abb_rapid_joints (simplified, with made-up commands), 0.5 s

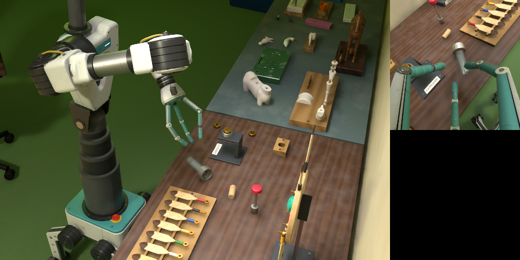R joints 115 -8 -111 119 -105 101 113, 410 25 84, 63 -33 -70, -77 -32 -54, 48, tips 0 -30 199, 27 15 199, -27 15 199. Torso joints 281. Base. Camera 975 -1086 1088, -35 71 -61, 89 45 0
MoveAbsJ [114.9,-8.4,-111.0,119.0,-104.8,100.9,113.2], v10, fine, tool0;
g_MoveTo 48.2;
Set_thumb [0.0,-30.4,199.1];
Set_index [26.5,15.2,199.3];
Set_middle [-26.6,15.1,199.0];
Set_torso [281.3];
Set_base [0.0,0.0,0.0];

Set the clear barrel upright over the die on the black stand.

MoveAbsJ [109.1,-15.0,-120.2,118.6,-112.4,108.9,162.0], v100, fine, tool0;
g_MoveTo 48.7;
Set_thumb [0.0,-30.6,199.2];
Set_index [26.2,15.5,199.1];
Set_middle [-26.2,15.3,198.8];
Set_base [0.1,0.0,0.0];
